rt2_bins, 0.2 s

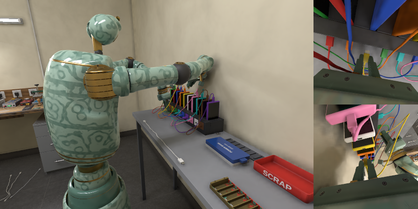R 643 108 221, -1 74 -67, -100 -1 0, 11. L 529 217 52, 21 0 -98, 1 -100 0, 15. Base. Camera 62 -863 406, 33 91 -26, 94 -35 -4

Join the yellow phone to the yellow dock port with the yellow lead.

0 128 128 121 128 128 128 255 132 129 128 128 130 128 255 128 128 128
